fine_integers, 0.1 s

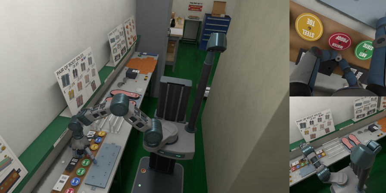R 312 -509 874, 4 3 -100, 94 -35 2, 12, tips 0 -15 157, 112 0 148, 0 16 157, -114 0 146. Base. Camera 967 -11 1855, -81 -15 -56, -21 98 5
31223,-50915,87405,-25784,-17830,-811,1208,0,-1488,15703,11169,0,14812,0,1620,15745,-11409,0,14616,0,0,0

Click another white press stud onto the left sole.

31207,-50826,87791,-25778,-17830,-809,0,0,-1188,15585,11115,0,14796,0,1157,15555,-11138,0,14786,11,0,1
